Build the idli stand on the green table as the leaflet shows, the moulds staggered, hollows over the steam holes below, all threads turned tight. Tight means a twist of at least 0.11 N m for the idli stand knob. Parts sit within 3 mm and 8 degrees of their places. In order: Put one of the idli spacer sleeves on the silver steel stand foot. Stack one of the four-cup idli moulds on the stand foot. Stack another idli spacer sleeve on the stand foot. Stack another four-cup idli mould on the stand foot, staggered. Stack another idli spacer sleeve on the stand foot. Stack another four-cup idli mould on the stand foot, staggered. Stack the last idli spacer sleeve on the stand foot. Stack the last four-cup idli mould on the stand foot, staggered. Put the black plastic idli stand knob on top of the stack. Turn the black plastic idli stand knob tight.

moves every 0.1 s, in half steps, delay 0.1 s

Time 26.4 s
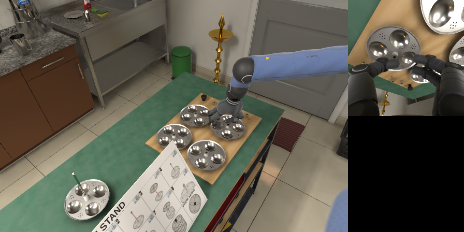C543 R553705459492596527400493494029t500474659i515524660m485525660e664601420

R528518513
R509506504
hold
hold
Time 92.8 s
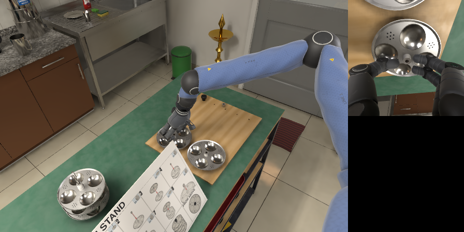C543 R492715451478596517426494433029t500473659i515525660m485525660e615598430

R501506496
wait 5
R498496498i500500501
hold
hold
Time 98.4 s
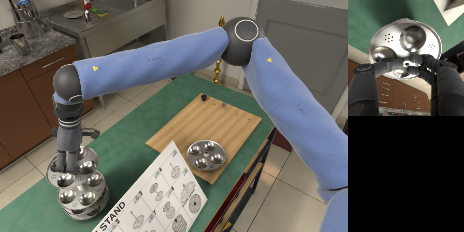C543 R406665373475596488506489401009t500483659i515516661m485513660e539571393

Re498506502
hold
R500498498
R503504496
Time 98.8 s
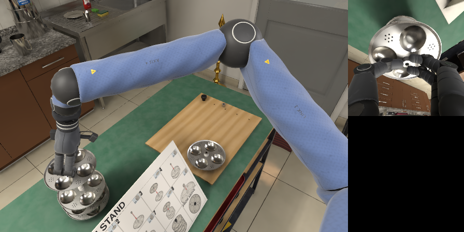C543 R405666372475596488506489401009t500483659i515516661m485513660e538571393

R507512495500502500500
R503512496
R498506498i500483489
R496502497
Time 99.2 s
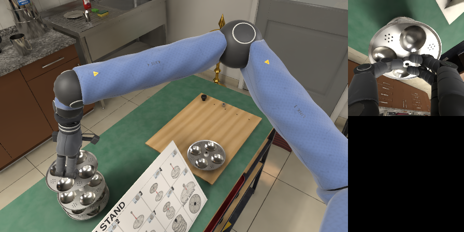C543 R406668372475596488505489401009t500483659i515516661m485513660e539573394

R495502495
hold
R496502497
R498504498
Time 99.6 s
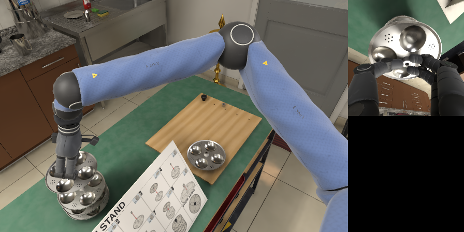C543 R405669372475596488505489401009t500483659i515516661m485513660e538574394

R501508496
hold
hold
R500496498
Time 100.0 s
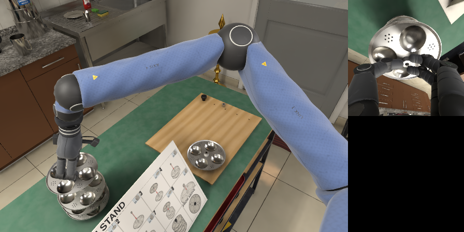C543 R405671372475596488505489401009t500483659i515516661m485513660e537574394

hold
R500500498t500513493m500491496
R501518496
R501536496
R500552498
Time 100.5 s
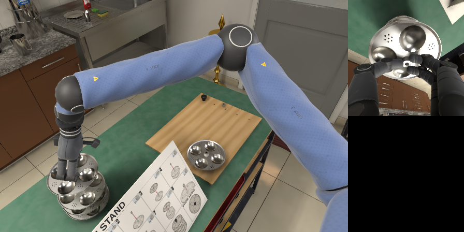C543 R405673372475596488505489401009t500483659i515515661m485512660e537575395

R500554498e489530514
R500550498e490528512
R500540498e492526511
R500522498e495520507
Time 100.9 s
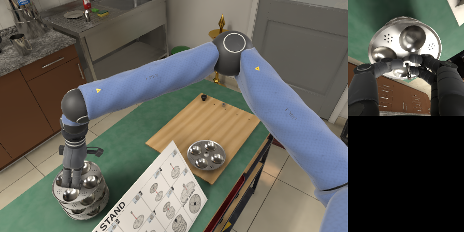C543 R405685372475596488505489401009t500483659i515515661m485512660e536581398

Re496508501
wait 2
R498500498t500507497i500491495m500495498
Rt500501500i500499500m500499500
Rt500498500i500502500m500501500
Rt500497500i500503500m500503500
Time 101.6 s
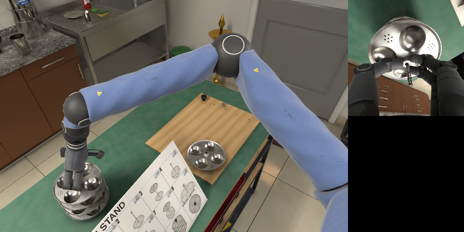C543 R405687372475596488505489401010t500482659i515516661m485513660e535583398

Rt500496500i500504500m500504500
R501500496t500492499i500508499m500510500
Rm500512500
Rt500496499i500506499m500509500
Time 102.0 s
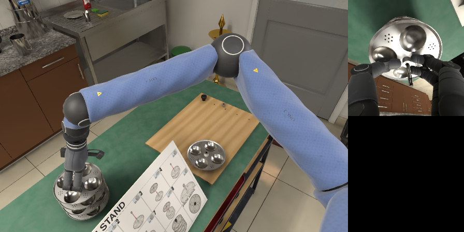C543 R405687372475596488505489401022t500476659i515521661m485519660e535583398

Rt500499500i500502500m500503500
hold
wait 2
R527484499
R557468501
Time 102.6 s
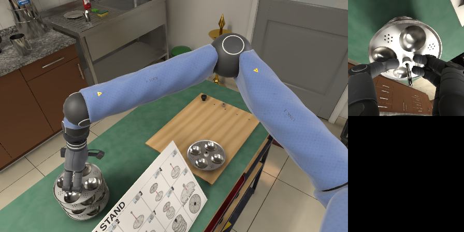C543 R405687372475596488505489401029t500474659i515525660m485525660e535583398

R583458514502504502500
R593466526502506502500e590478540
R591484546502514502500e593490544
R584502563503520505500e591504546
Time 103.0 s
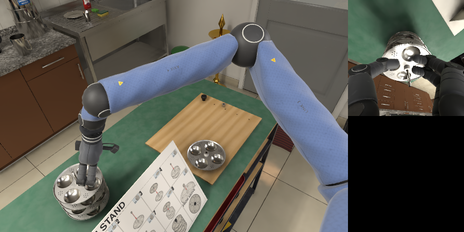C543 R421680375473596490502490401029t500474659i515525660m485525660e551578405

R580512572503522505500e591512546
R580514572503522505500e592512542
R580512572505522505500
R582512573505524505500
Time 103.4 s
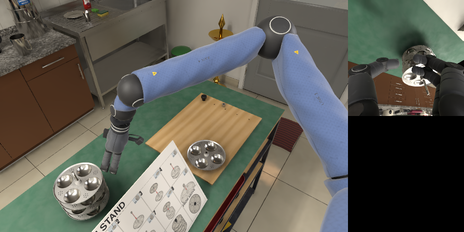C543 R438682390468595496488492401029t500474659i515525660m485525660e571578415

R580512572505524505500
R580512572505522505500e589516525
R580514570505522505500e588514521
R580512570505524505500e588518519
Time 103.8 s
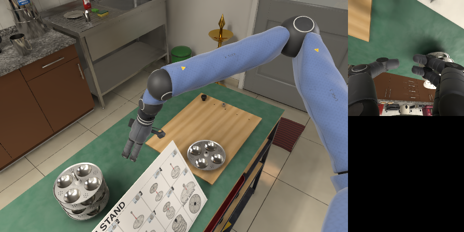C543 R455685406464593505471494404029t500474659i515525660m485525660e591582421

R580514572505524505500e586524518
R580514574505524505500e587524514
R580514572505522505500e585526512
R580512570505522505500e586528508
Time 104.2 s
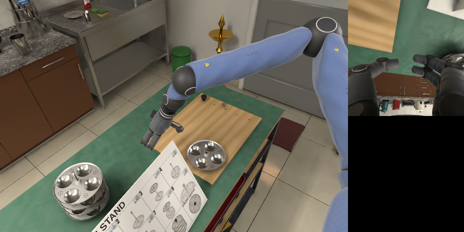C543 R472689422462591514456495411029t500474659i515525660m485525660e610585425

R580512570507524505500e582528505
R578514572505524505500e579528503
R578512572500524500500e569528503
R578514572494524497500e559524501
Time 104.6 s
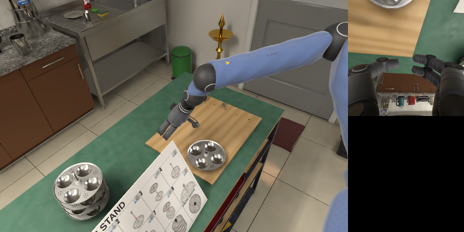C543 R489692438461589524441496419029t500474659i515525660m485525660e627591426

R576512573493524495500e551520500
R578512574493524495500e547518497
R580512574493524495500e541522498
R578512574493524495500e539520497
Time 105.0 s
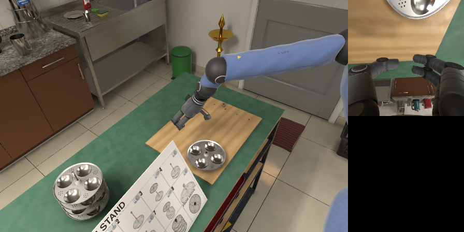C543 R506696454467591525428494431029t500474659i515525660m485525660e639595426

R578514574491526492500e533516498
R578514574491526492500e529518499
R578512574493524495500e527520499
R578512572493524495500e525518499
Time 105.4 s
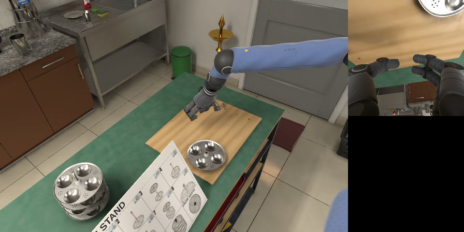C543 R523699470476594524417493445029t500474659i515525660m485525660e647598425

R580512572493524495500e518514499
R578512574493524495500
R578514574491524494500
R578516574491524492500
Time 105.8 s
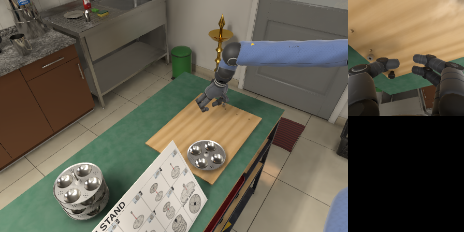C543 R539703486482596522409492460029t500474659i515525660m485525660e652601424

R576520571493522493500e497516506
R571528566495520495500e497516506
R557530554e501520506
R540530538
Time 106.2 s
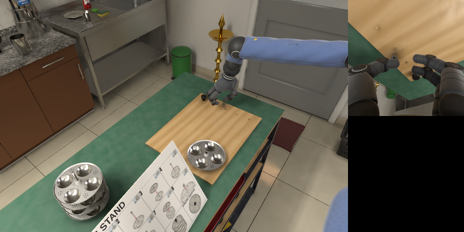C543 R556708502489598518403494476029t500474659i515525660m485525660e653604425

R521518518
R507508503
hold
hold
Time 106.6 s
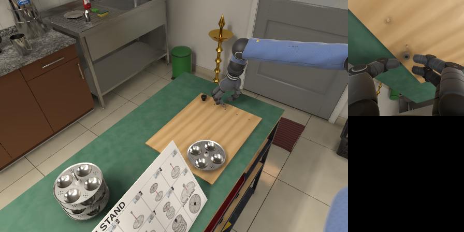C543 R562713508490598518403494477029t500474659i515525660m485525660e654607426

hold
hold
hold
R500512498
R500528498
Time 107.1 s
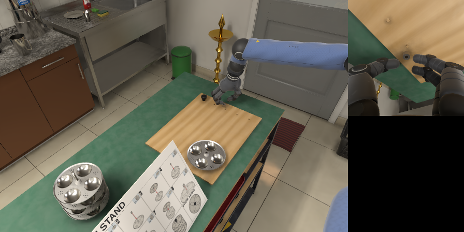C543 R561713508490598518403494477029t500474659i515525660m485525660e654607426

R500536498
R498530498
R499516496
R499502496
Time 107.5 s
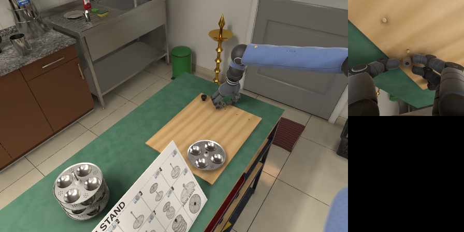C543 R562721508490598518403494477029t500474659i515525660m485525660e654610427

hold
hold
Rt500506500i500495500m500495500
hold
Ri500495500
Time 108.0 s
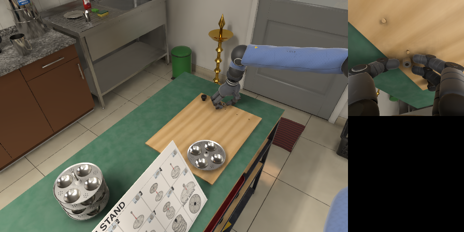C543 R561721508490598518403494477027t500475659i515524660m485524660e654611427

Rt500503500i500495500m500495500
Rt500502500i500495500m500495500
Rt500503500i500495500m500495500
Rt500503500i500495500m500495500
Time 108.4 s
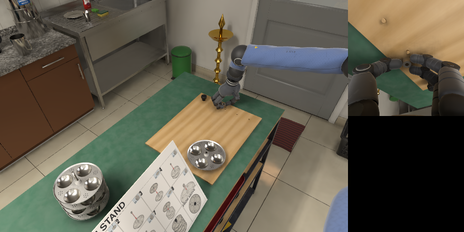C543 R561721508490598518403494477015t500480659i515517660m485518660e654611427

Rt500504500i500495500m500495500
Rt500499500i500501500m500495500
Rt500501498i500499499m500499499
Rt500505496i500496497m500497497
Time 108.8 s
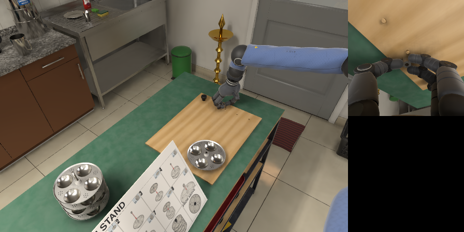C543 R561721508490598518403494477009t500482659i515514660m485513660e654611427

Rt500507496i500495497m500497497
Ri500495498
Rt500506498i500494498m500496499
hold
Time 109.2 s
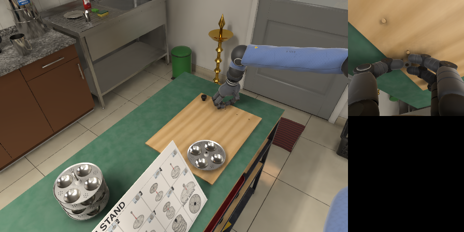C543 R561721508490598518403494477008t500483657i515514659m485513659e654611427

Rm500495498
Rt500507497i500493497
R500486498m500494498
R500468498e494488499
R493442493i500492496m500494497e493476497
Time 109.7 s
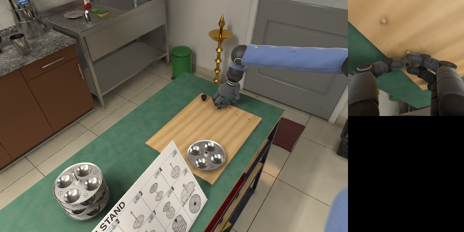C543 R562720508490598518403494477007t500484658i515514660m485513660e654611427

R483418483t500508496e489466494
R466416467500494498500
R443432446498486498500i500492495m500494497
R425454435496480499500t500509496i500491495m500493497
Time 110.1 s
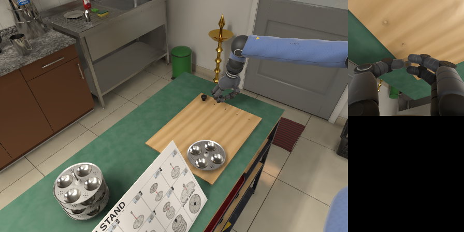C543 R558706505490598518403494476007t500484658i515513660m485512659e653604425

R418468427496480499500e460478505
R416472427498480500500e458476504
R417470425498480500500e456478504
R417470425496480499500e454482506
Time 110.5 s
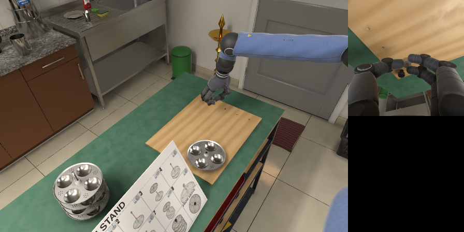C543 R542699491488598515408495462007t500484658i515513660m485512660e646598425

R417472425496480499500e452484505
R417472425498480502500e450484505
R417472425498480502500e449482502
R417472425496480499500e445482502
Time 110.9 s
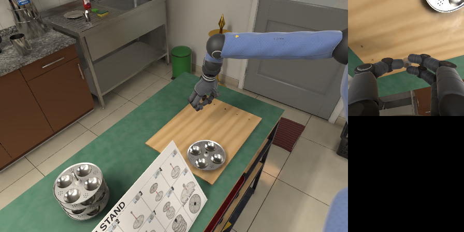C543 R524693475486598512414494450007t500484658i515513660m485512660e636593425

R417472425496480499500e438482503
R417472425496480499500e441484501
R416472427498480502500e439482499
R417472425498480502500e438484496
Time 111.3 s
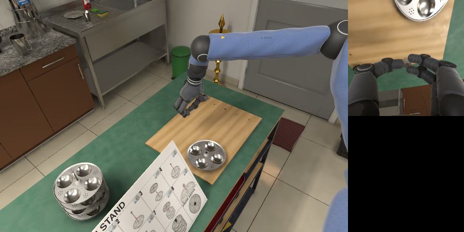C543 R507688460485599508422494438007t500484658i515513660m485512660e624588425

R418472425498480502500e434484496
R418472425496480499500e432484493
R416472427496480499500e428484492
R417472425498480500500e427486490
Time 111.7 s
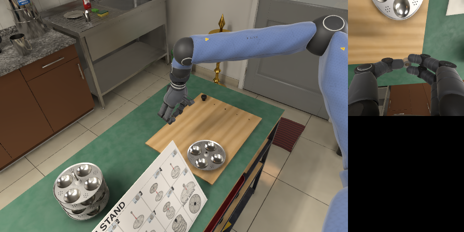C543 R489682445484599504432492427007t500484658i515513660m485512660e610583423

R417472425498480502500e427486488
R418472425498480502500e428486484
R417472425498480502500e424486481
R417472425498480500500i500490494m500494497e421488479
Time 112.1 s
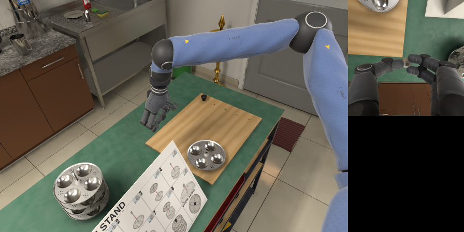C543 R472677429484599500443491418007t500484658i515513660m485512660e594578420

R417472425498482500500e419488476
R417472425498480502500e421490475
R417472425498480502500e420490471
R418474427496480501500e419490466
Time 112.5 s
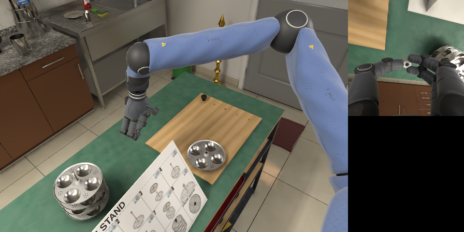C543 R454672414484599497455490411006t500484659i515513660m485512660e577574414

R417474425498480500500
R417472425498480500500
R417472425498482502500
R416474427498482502500
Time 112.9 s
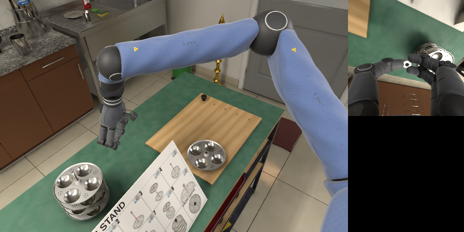C543 R437667399486599493469489406006t500484659i515513660m485512660e559571405

R417476425498480502500e415492445
R415480423498484500500e414494439
R415486423500492500500e414502441
R424494431e424510449
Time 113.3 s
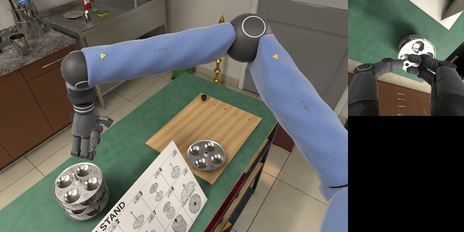C543 R419662383487599489482487403006t500484659i515513660m485512660e542569394

R439496444e441510458
R460498462e462510473
R481496480
R495496493
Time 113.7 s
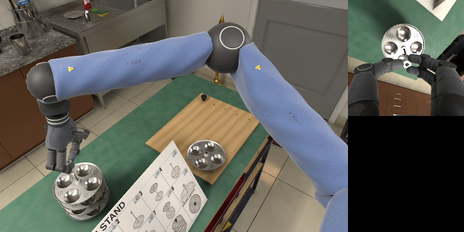C543 R406661372487599489483487402006t500484659i515513660m485512660e529570384

R500496498500500502500
R500498498
hold
hold
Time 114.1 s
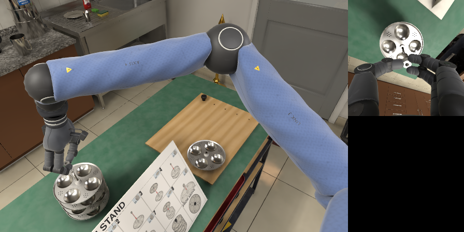C543 R405661371486598489483487402006t500484659i515513660m485512660e529570384

hold
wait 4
R505516497t500508496i500490493
R507534497502500498500
R506542499
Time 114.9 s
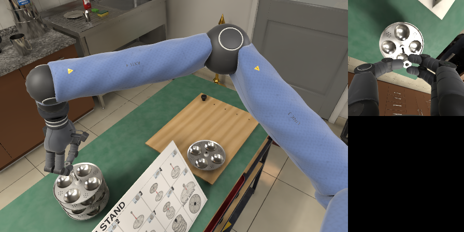C543 R405664371487598489483487402006t500484659i515513660m485512660e529571385

R504536499502500498500
R502522498500500498500
R498510498
R496504497
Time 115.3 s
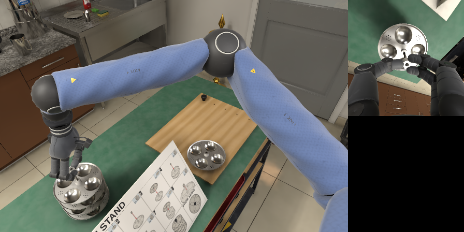C543 R406670372488599490482488402006t500484659i515513660m485512660e528574387

R496502497
R496502499
R496502499
R498506498
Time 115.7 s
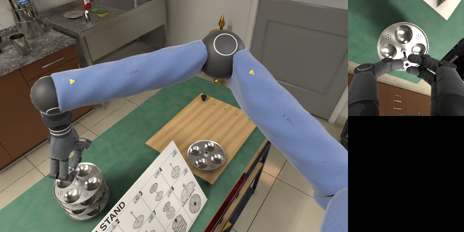C543 R405671372488599490482488402006t500484659i515513660m485512660e527575386

R501508496
hold
hold
hold
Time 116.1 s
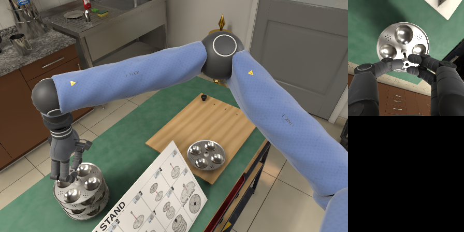C543 R405673372488599490482488402006t500484659i515513660m485512660e527576387

R501520496
R500542498
R500554498
R498548498
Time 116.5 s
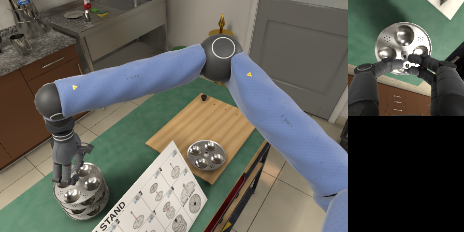C543 R406678372488599490482488402006t500484658i515513659m485512659e526578388

R500526498
R500506498
hold
hold
